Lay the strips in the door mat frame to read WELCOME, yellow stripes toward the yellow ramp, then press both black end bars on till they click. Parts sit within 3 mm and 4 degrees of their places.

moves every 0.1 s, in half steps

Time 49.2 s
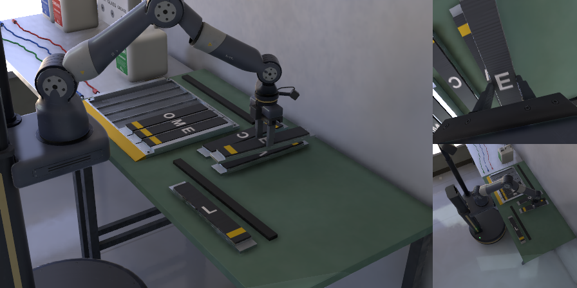C530 R534738667500600500548500412049e464632661

R419496595
R420496593
R420498593501498501500
R419498592501496501500
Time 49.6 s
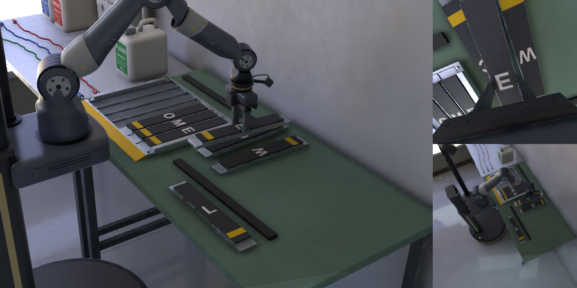C530 R517738687500600500549500413049e456623672

R419498592
R420496593500498500500
R421496592500498500500
R419498592501496501500
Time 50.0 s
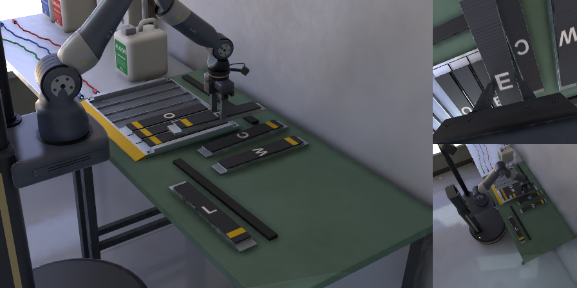C530 R500738708500600499551499414049e447618683

R420498590
R420498590
R420498593500498500500
R420498593500496500500
